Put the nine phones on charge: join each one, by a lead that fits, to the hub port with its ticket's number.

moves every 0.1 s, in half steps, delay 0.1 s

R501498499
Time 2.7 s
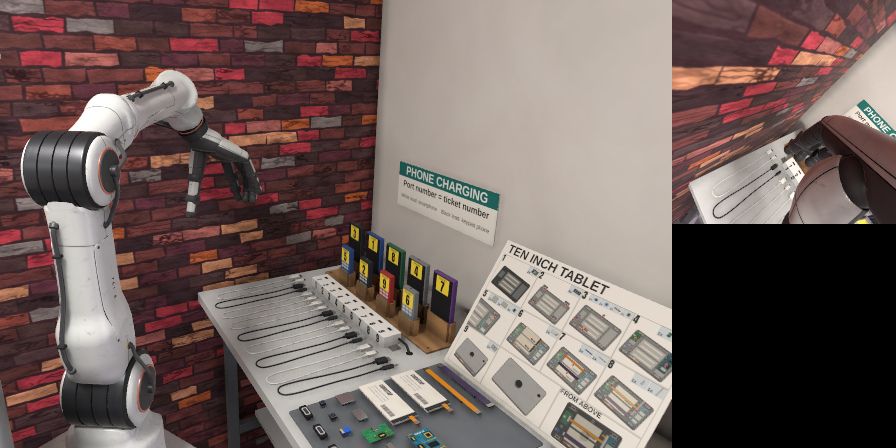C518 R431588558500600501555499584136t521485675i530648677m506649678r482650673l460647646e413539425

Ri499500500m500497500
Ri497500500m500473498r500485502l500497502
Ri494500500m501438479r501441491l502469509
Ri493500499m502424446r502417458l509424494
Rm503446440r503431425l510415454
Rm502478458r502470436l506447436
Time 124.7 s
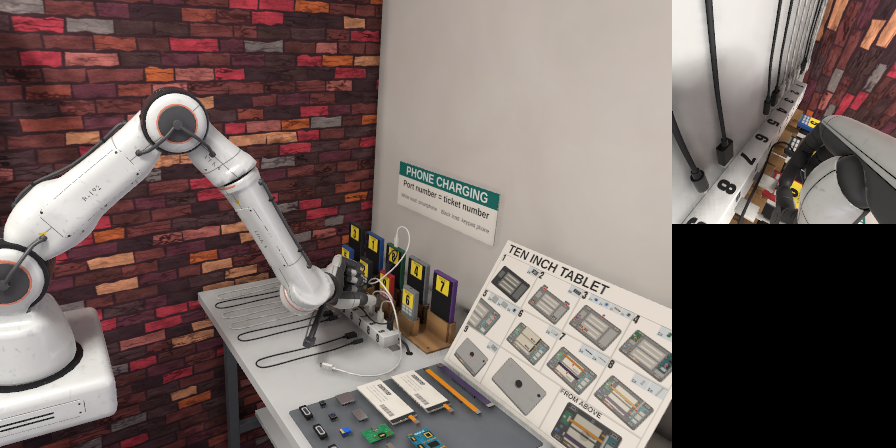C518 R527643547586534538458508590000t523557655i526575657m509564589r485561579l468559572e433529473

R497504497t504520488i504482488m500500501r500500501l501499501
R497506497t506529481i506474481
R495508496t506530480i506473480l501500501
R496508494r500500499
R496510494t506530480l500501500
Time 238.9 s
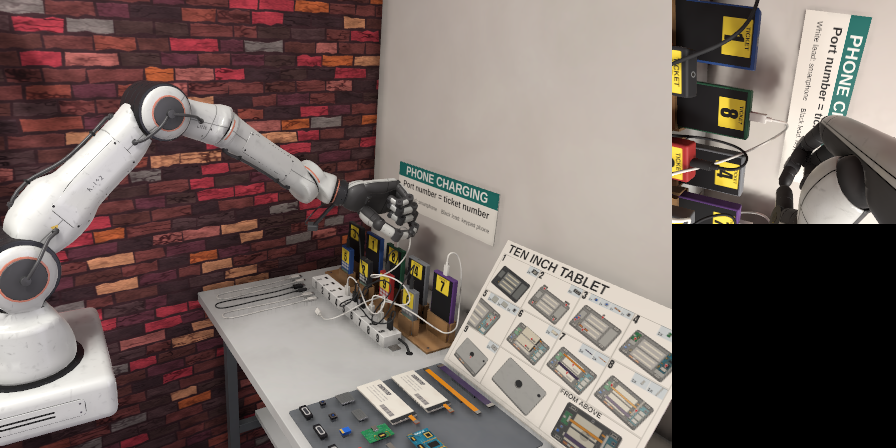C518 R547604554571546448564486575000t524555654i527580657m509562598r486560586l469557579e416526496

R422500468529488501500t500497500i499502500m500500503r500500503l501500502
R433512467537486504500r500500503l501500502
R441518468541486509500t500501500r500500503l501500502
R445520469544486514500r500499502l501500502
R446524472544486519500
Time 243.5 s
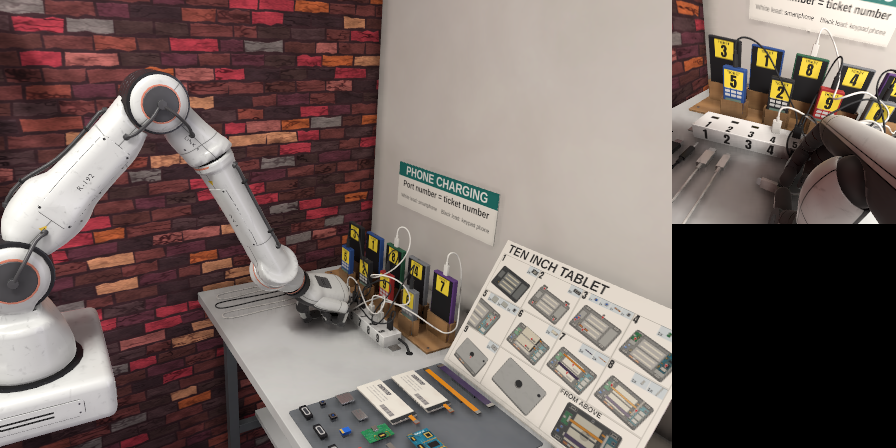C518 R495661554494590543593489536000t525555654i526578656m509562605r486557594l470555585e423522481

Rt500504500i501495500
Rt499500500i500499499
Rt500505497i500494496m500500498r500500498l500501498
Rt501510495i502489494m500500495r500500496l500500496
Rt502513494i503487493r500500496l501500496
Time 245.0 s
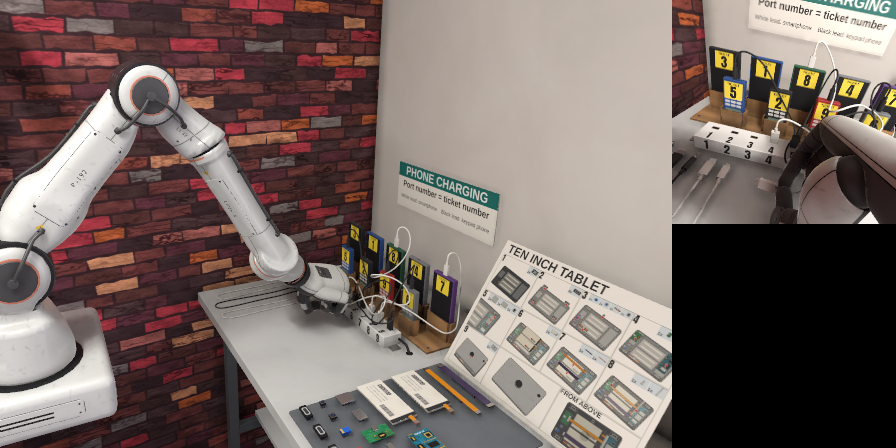C518 R495655554494590543593489536000t524556655i526575658m509563590r486559580l469558573e419519479

R503470497495492484500t502507496m500501499r500502499
R508432496487484464500i502492495r499502499
R511410499480480453500t501508496i501491495
R516410501478480451500t501510495i501490494
R525420502474480450500t502511495i502489494
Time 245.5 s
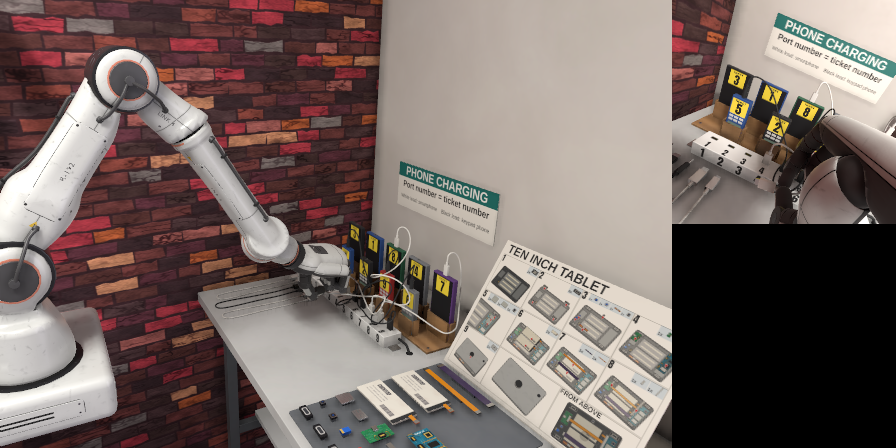C518 R498641553514593533582470549000t524556655i526575658m509564589r485561579l469559572e412513476

R533430502471482453500t502512494i502488493
R541440505467486453500i503487492
R549446505464488455500t503513493
R550452508463490458500
R553454507461492460500
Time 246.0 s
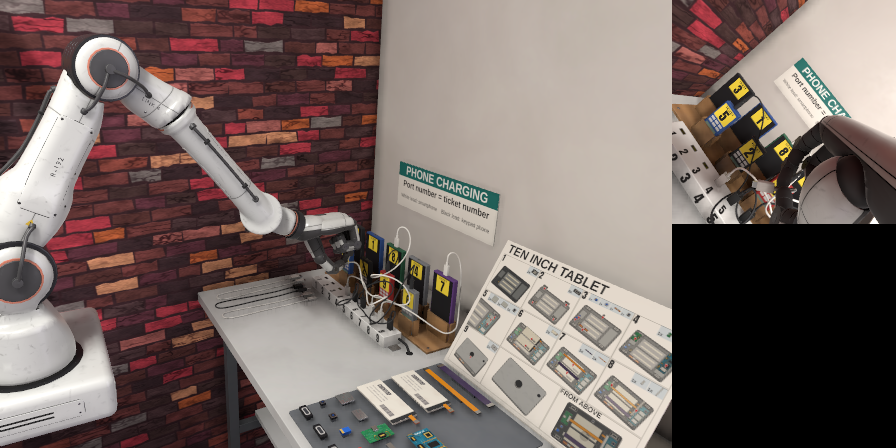C518 R512622553553584508556458572000t524556655i530575658m509564589r485561579l469559572e405509475

R553454507458494461500
R551454506457496463500
R553454507456496467500
R556456508456498469500
R563462506456500473500
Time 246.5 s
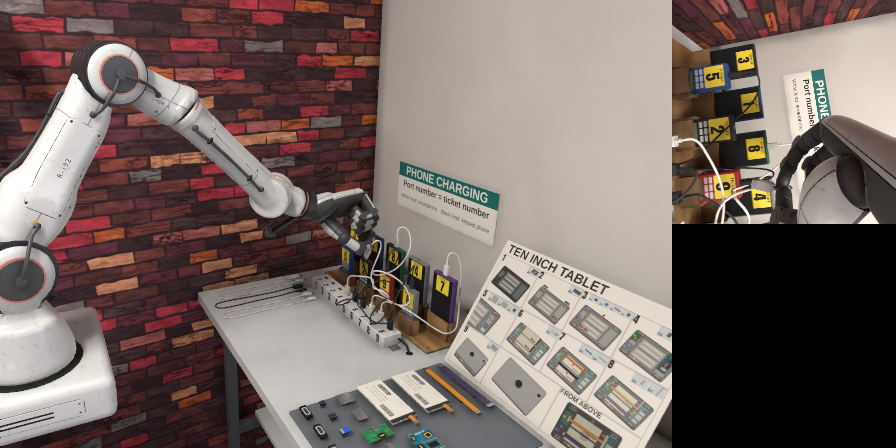C518 R527610554575563483542473587000t524556655i530575658m509564589r485561579l469559572e406511480

R570474506461502479500
R578486505466504482500
R579498503475504486500
R573508503484504491500
R561514505490504492500
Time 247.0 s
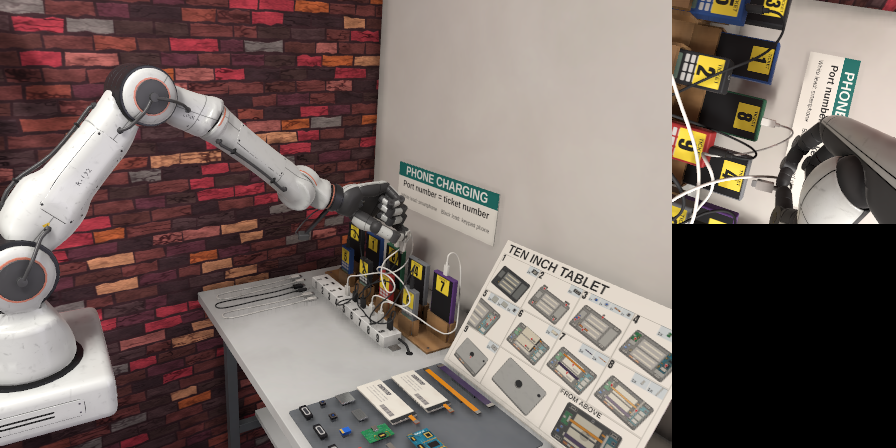C518 R549606555583542462543495590000t524556655i530575658m509564589r485561579l469559572e417523490

R546516507494502494500
R522508503
hold
hold
hold
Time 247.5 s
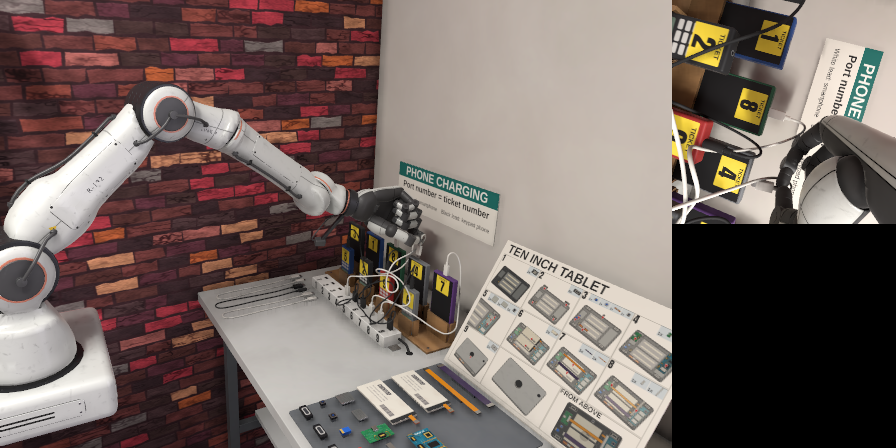C518 R555608556583539460544497590000t524556655i530575658m509564589r485561579l469559572e421528492

hold
hold
R501498496
hold
hold
hold
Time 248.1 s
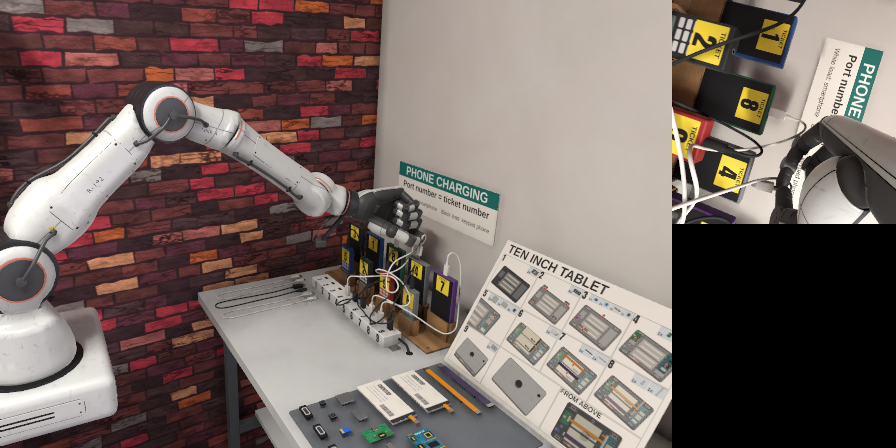C518 R556608556583539461544497590000t524556655i530575658m509564589r485561579l469559572e421528492

R497504495512504496500
R496508494524506491500
R497510495519504494500
R499506497
R499504497
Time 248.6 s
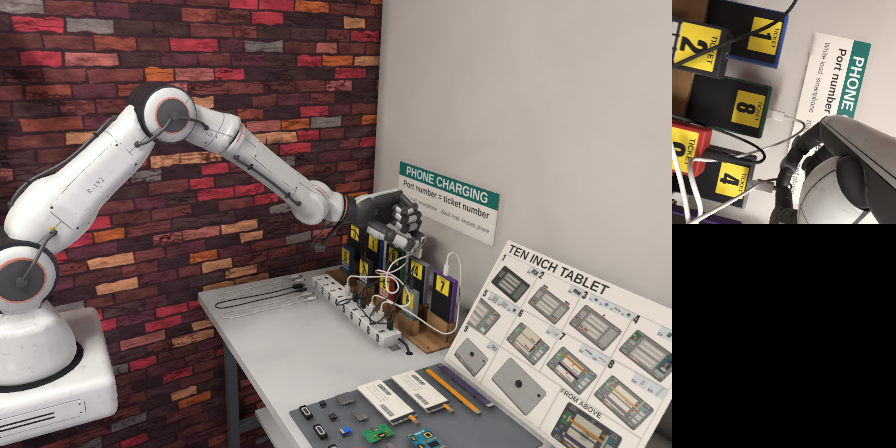C518 R555610555584540463546485587000t524556655i530575658m509564589r485561579l469559572e422528493

hold
hold
R499498497
R499490497
R497490497
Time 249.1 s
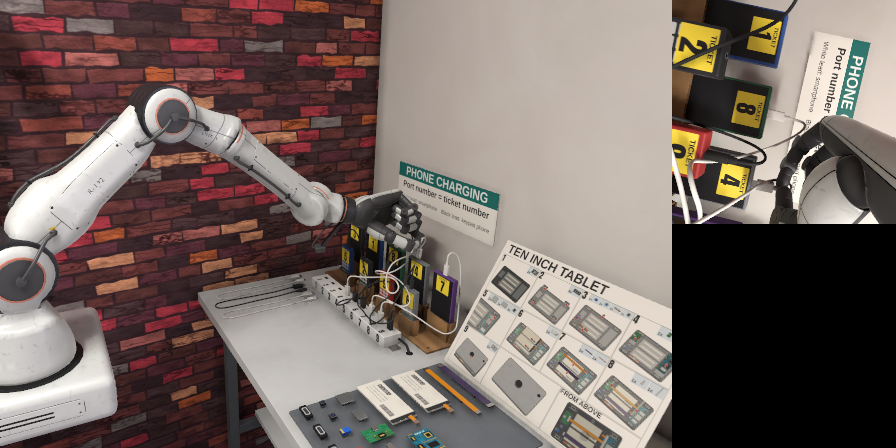C518 R555610556584540463546485587000t524556655i530575658m509564589r485561579l469559572e422528493

hold
R496502499
R498506499
R499506497
R499504497
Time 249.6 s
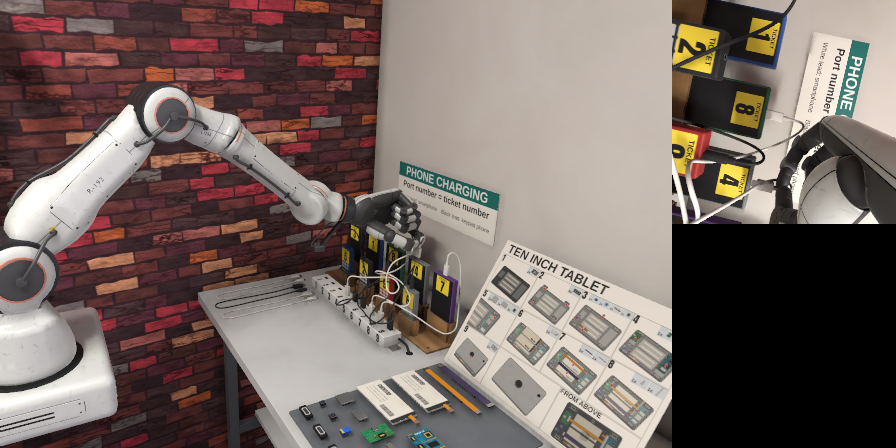C518 R555610556584540463546485587000t524556655i530575658m509564589r485561579l469559572e422528493

hold
R499504497
hold
hold
hold
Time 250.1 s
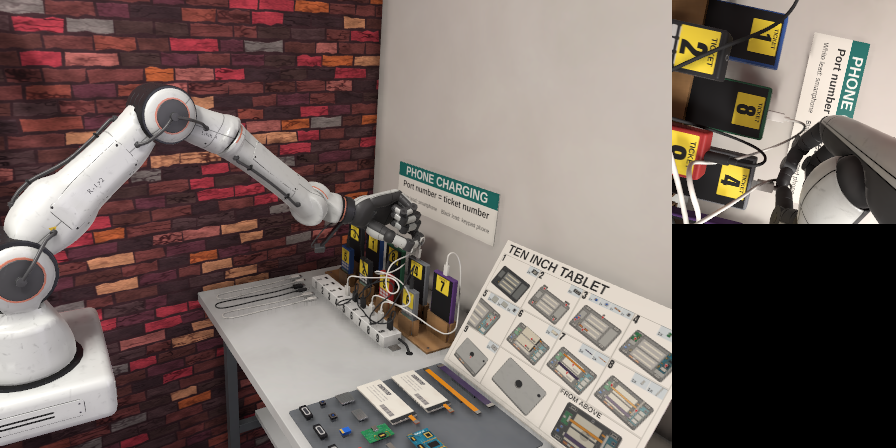C518 R555610556584540463546484587000t524556655i530575658m509564589r485561579l469559572e422528493

hold
hold
hold
hold
hold
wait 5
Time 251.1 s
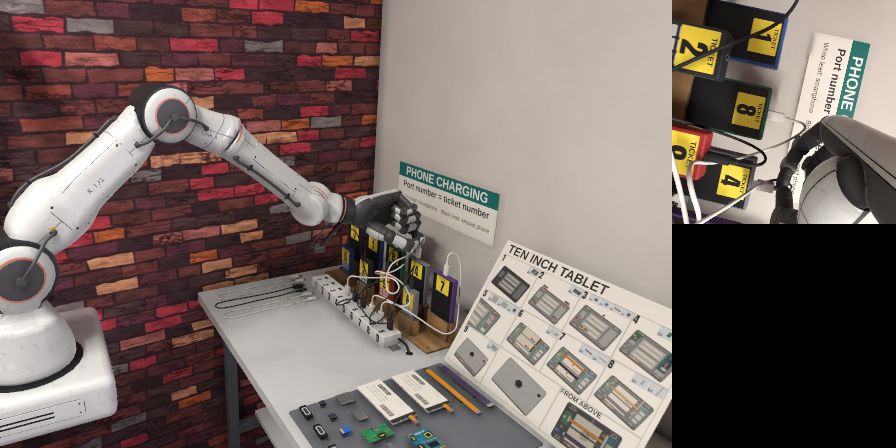C518 R555610556584540463546484587000t523556655i530575658m509564589r485561579l469559572e422528493

hold
hold
hold
hold
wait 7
R499496496
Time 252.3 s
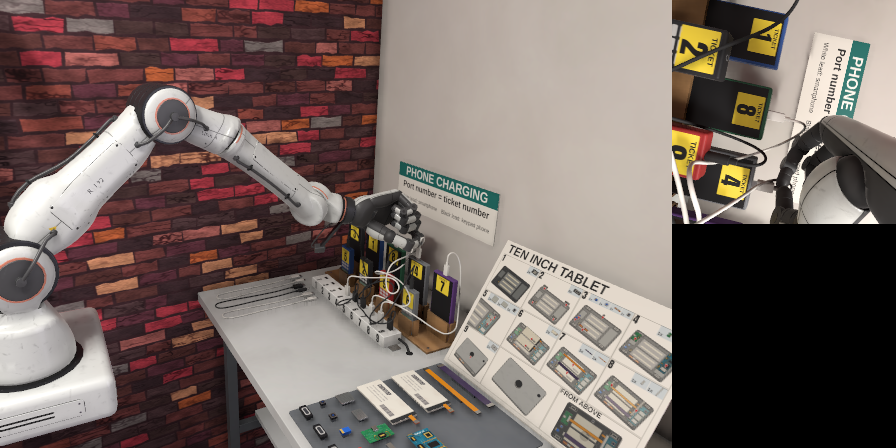C518 R555610556584540463546484587000t523556655i530575658m509564589r485561579l469559572e422528493

R499492496
R502490494501494498500
R504494495501490498500
R504502495500492500500
R501504498
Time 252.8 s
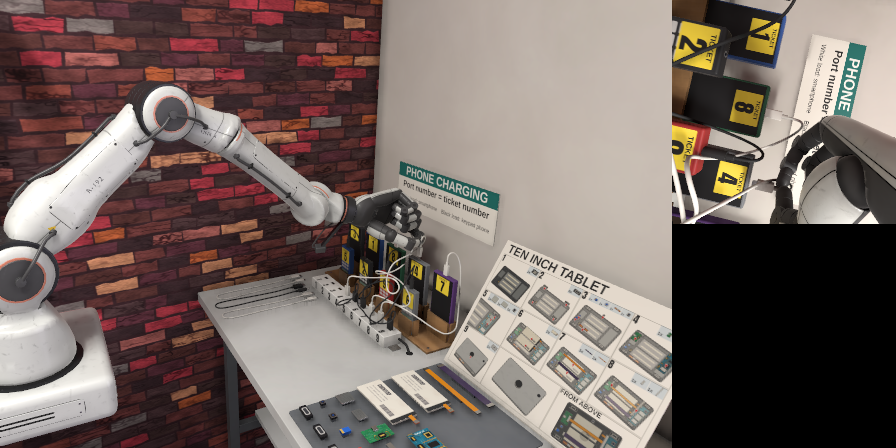C518 R556609555585539466543484589000t524556655i530575658m509564589r485561579l469559572e422527491

R499504497
R499504497
hold
hold
R497504497t504520489i501480487m500500502r500500501l501500501
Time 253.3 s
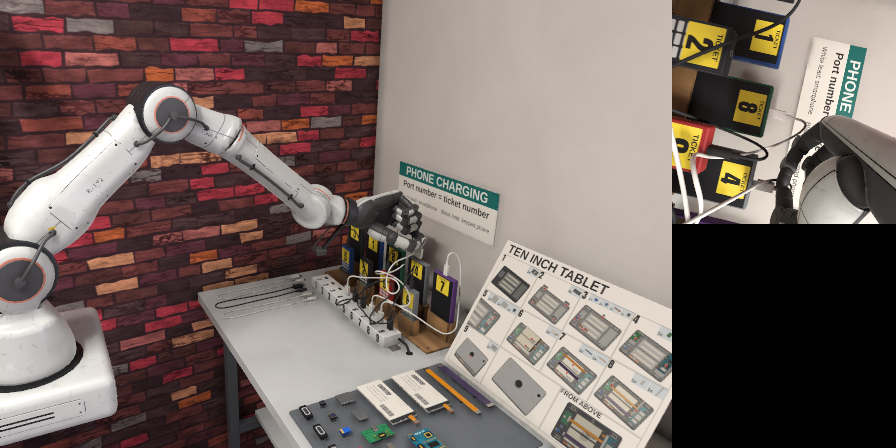C518 R556610556586539467542484590000t523556655i530575658m509564589r485561579l469559572e422528491

Rt506529482i503472479
R496504499t506530481i504471478m500500501
R498504499t507530480m500500499r500501499
R499504497i507471477l500500499
R497506497
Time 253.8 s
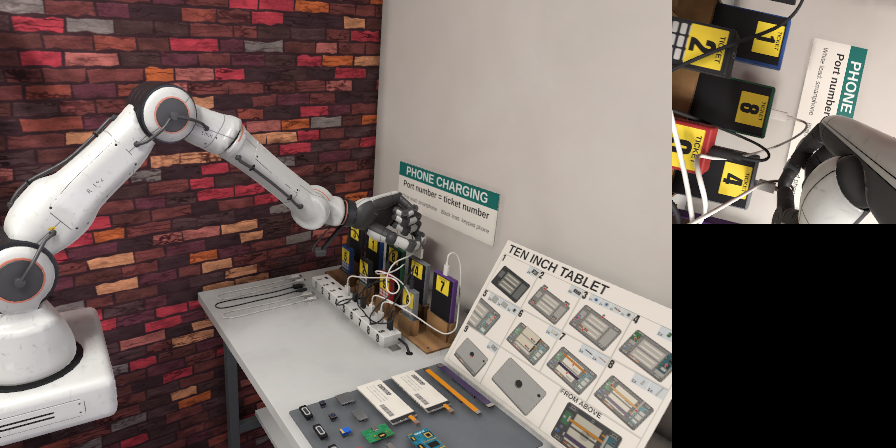C518 R556611556586539467541484590000t522557655i526575658m509564590r486561580l469559573e422528491

R497508497
R497512497
R497516497
R497520497
R497522495
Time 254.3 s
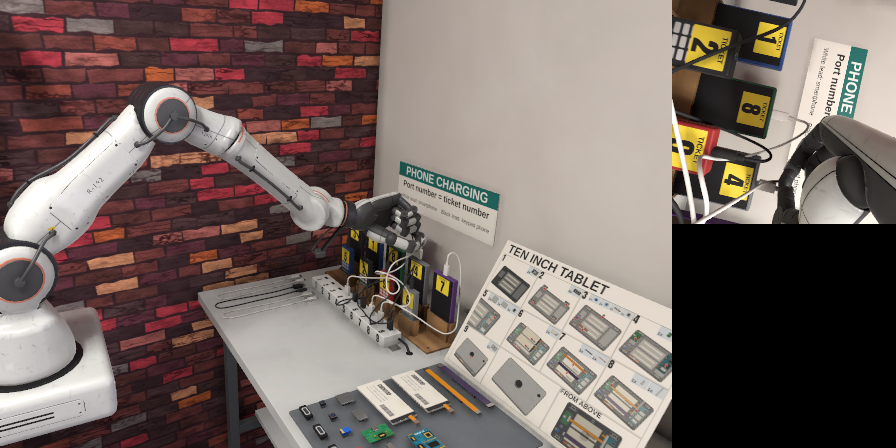C518 R555611556586539467541484590000t521557655i526575658m509564589r486561580l468559572e422528492

R497526495
R497522495
R496526494
hold
hold
